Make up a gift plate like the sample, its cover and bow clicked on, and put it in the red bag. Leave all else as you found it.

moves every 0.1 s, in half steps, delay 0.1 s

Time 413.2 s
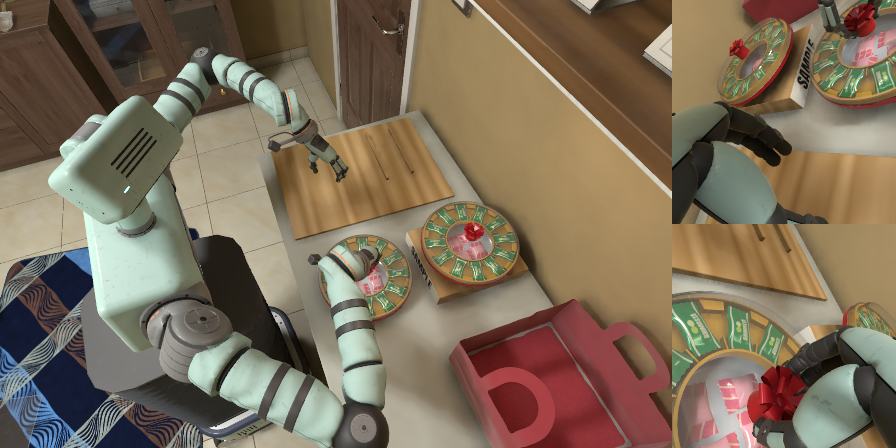C557 R508723357500600501563499578022t512523603i518559604m503556603e502677265 L485702416500600500409500541054t513494604i517428605m503427605e409661475

R496472500500500488500
R492474498
R494486496500500496500
R498492498
hold
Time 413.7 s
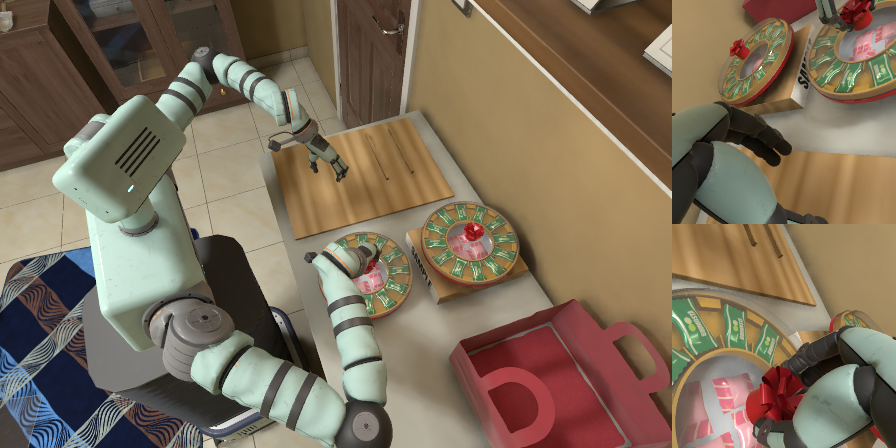C557 R508719357506600501563495578022t512523603i518559604m503556604e503675265 L485702416501600500409500541054t513494604i517428605m503427605e409661475

hold
hold
R496496500
R496496500
hold
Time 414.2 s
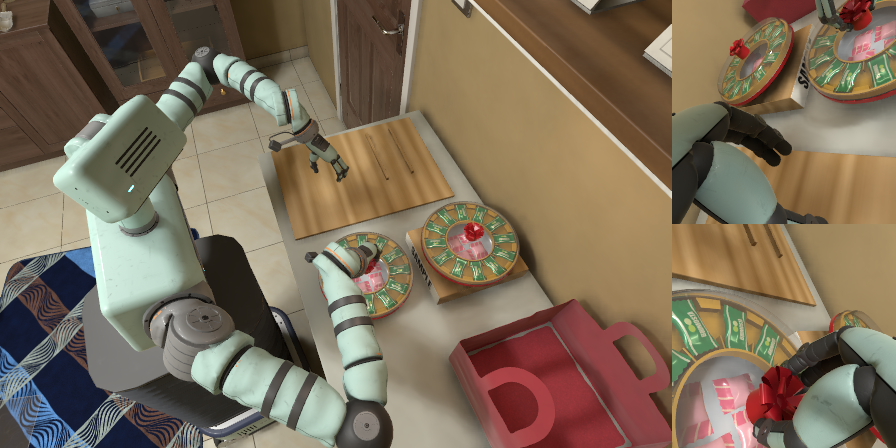C557 R508719357506600501563496578022t512523603i518559604m503556604e503675265 L485702416500600500409500541054t513494604i517428605m503427605e409661475

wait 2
R498496500
R498492500
R500470498
R504446496500502500500t505530487
R516428494500506500500
